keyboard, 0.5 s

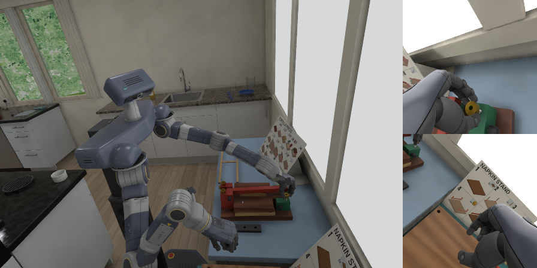R -7 645 493, 0 100 0, 100 0 4, 18, tips 15 24 125, 16 69 125, 7 44 74, -10 40 66, -22 39 59. L 306 772 834, 1 100 -3, -87 0 -50, 18, tips 14 -29 124, 24 -62 126, 6 -63 125, -10 -43 56, -22 -42 51. Base. Camera 887, -6 43 90, 99 13 0

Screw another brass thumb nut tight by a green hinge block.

R> x1 L> d1 f14 e7 x15
